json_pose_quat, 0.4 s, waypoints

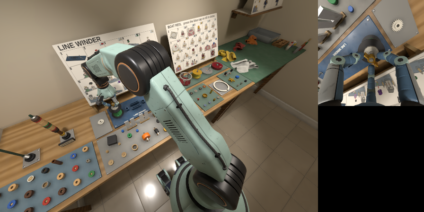R 552 186 124, 0 0 -100, 93 37 0, 34, tips 0 -27 146, 22 12 146, -20 13 147. Base. Camera 37 171 669, 50 -32 -80, -53 -85 0
{"arm": {"position": [0.552, 0.186, 0.124], "rotation": [0.000, 0.561, 0.828, 0.001], "gripper": 0.034, "thumb": [0.000, -0.027, 0.146], "index": [0.022, 0.012, 0.146], "middle": [-0.020, 0.013, 0.147]}, "base": [0.000, 0.000, 0.000]}

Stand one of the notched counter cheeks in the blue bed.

{"arm": {"position": [0.530, 0.183, 0.154], "rotation": [0.000, 0.587, 0.809, 0.001], "gripper": 0.033, "thumb": [0.000, -0.025, 0.146], "index": [0.021, 0.012, 0.146], "middle": [-0.021, 0.013, 0.146]}}
